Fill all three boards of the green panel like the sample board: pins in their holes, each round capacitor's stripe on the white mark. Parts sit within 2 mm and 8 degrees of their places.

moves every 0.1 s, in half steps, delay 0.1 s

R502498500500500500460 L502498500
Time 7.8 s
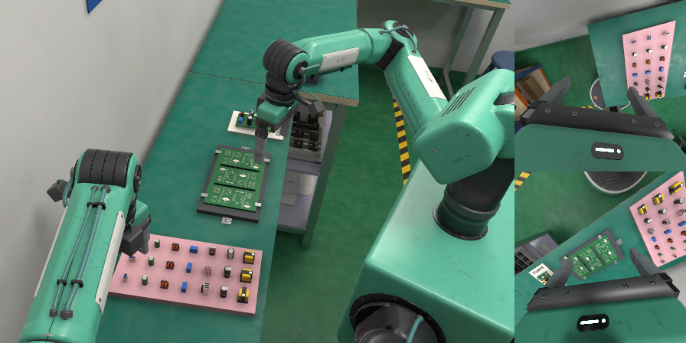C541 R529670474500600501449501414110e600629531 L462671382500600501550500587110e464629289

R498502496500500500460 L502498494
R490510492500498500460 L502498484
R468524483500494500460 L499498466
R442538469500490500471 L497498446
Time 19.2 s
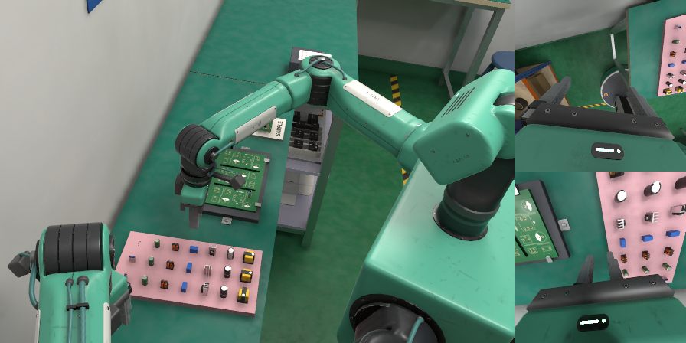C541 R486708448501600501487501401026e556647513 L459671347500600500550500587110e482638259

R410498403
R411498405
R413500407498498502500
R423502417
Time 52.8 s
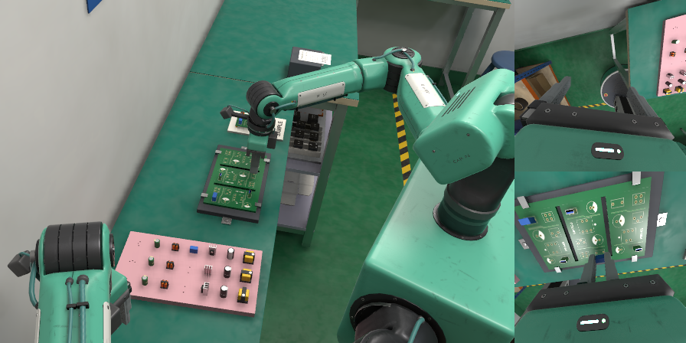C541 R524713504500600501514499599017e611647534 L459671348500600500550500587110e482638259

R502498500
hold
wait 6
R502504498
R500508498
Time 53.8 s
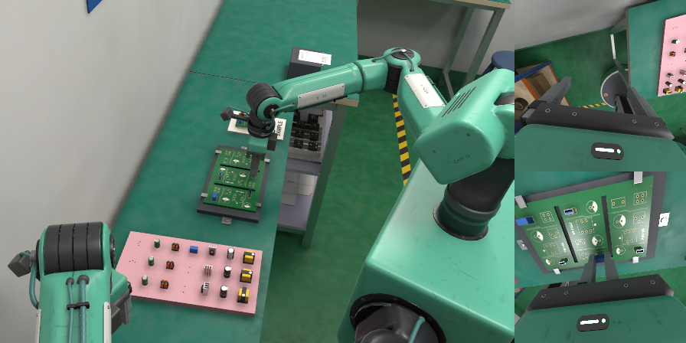C541 R524713504500600501514499599017e611647534 L459671347500600500550500587110e482638259

R500510500
R502506500500502500500
R502504498
R502504498
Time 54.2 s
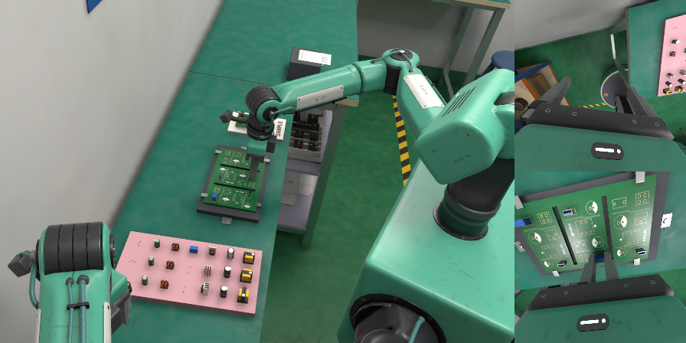C541 R524715504500600501515499599017e611648534 L459671347500600500550500587110e482638259

R502506500
R502508500
hold
hold
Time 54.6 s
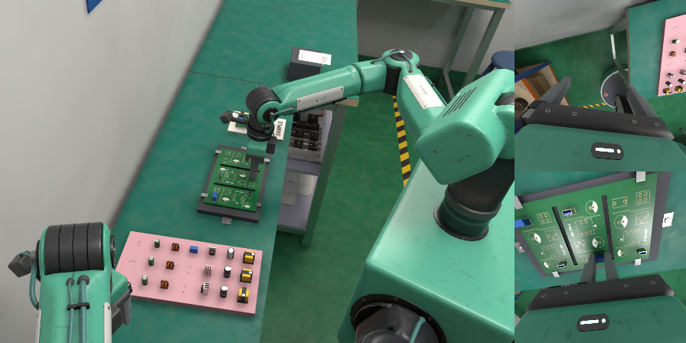C541 R524716504500600501515499599017e611648534 L460671347500600501550500587110e482638259

R502500500
R502494502
hold
R502498500
R502502498
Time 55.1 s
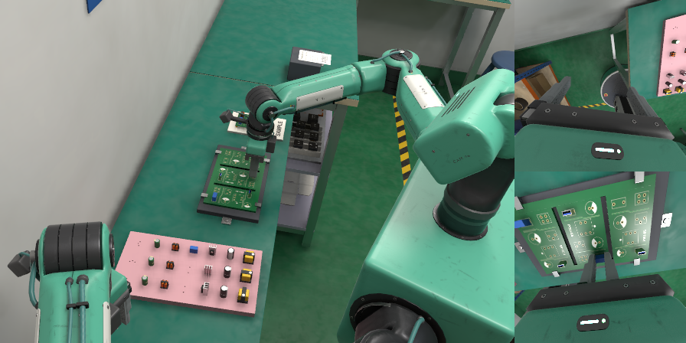C541 R523715504500600501515499599017e611648534 L459671348500600500550500587110e482638259

R502504498
R502504500
R502506500
hold
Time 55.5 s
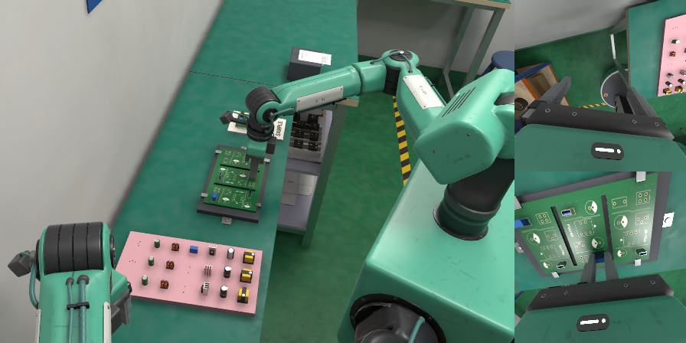C541 R524716504500600501515499599017e611648534 L459671347500600500550500587110e482638259

hold
hold
R500500500500500500510
R500500500500500500507
hold
